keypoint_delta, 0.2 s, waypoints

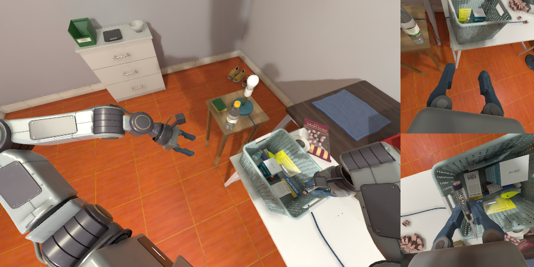R 366 465 65, -19 98 -8, -38 0 93, 4. L -35 428 199, 76 64 -5, -7 0 -100, 44. Base. Camera 689, 0 87 50, 100 0 0

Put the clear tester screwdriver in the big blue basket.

R501508503496500504500500496 L500500500
